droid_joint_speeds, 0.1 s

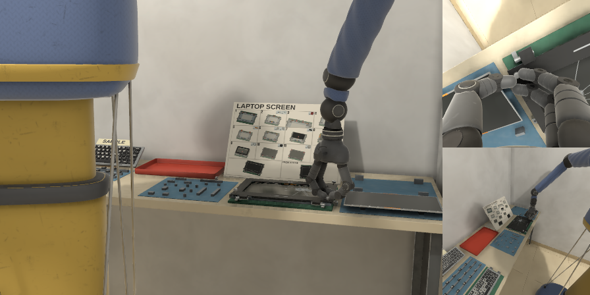R joints 78 95 -125 102 -43 -8 56, 338 -771 17, 0 0 -100, 80 60 0, 0, tips 0 -11 159, 15 12 161, -15 3 157. Torso joints 916. Base. Camera -1107 -268 442, 98 -12 -18, -12 -99 0

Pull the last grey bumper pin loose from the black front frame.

[0.00, 0.00, 0.00, 0.00, 0.00, 0.00, 0.00, 1.00, 0.000, 0.000, 0.000, 0.000, 0.000, 0.000, 0.000, 0.000, 0.000, 0.000, 0.000, 0.000, 0.00]
